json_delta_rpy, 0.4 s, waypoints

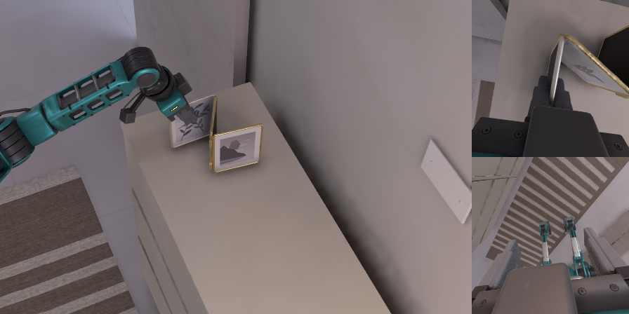R 483 1 271, 0 0 -100, 0 -100 0, 94. L 269 761 103, 29 34 -90, 73 -69 -3, 11. Camera 712 -211 1373, -19 57 -80, 93 36 3

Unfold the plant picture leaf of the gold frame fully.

{"right": {"position": {"x": 0.1, "y": 0.0, "z": 0.1}}, "left": {"position": {"x": -11.9, "y": 16.9, "z": 0.0}, "rotation": {"roll": 0.5, "pitch": 1.4, "yaw": -16.7}, "grip": 0.00}}
